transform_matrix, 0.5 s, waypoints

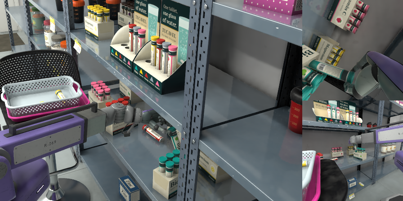R 491 550 220, 92 -34 -21, 34 94 0, 9, tips 16 24 122, 16 65 123, 7 32 72, -8 29 65, -17 31 57. Camera 739 -678 982, -24 86 -45, 96 28 2
matrix: -0.193 0.344 0.919 0.491 0.071 0.939 -0.337 0.550 -0.979 0.000 -0.205 0.220; gripper: 0.009; thumb: 0.016 0.024 0.122; index: 0.016 0.065 0.123; middle: 0.007 0.032 0.072; ring: -0.008 0.029 0.065; little: -0.017 0.031 0.057

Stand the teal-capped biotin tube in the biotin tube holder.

matrix: -0.194 0.344 0.919 0.493 0.077 0.939 -0.335 0.549 -0.978 0.006 -0.209 0.214; gripper: 0.000; thumb: 0.016 0.032 0.120; index: 0.016 0.059 0.122; ring: -0.008 0.029 0.063; little: -0.016 0.031 0.058
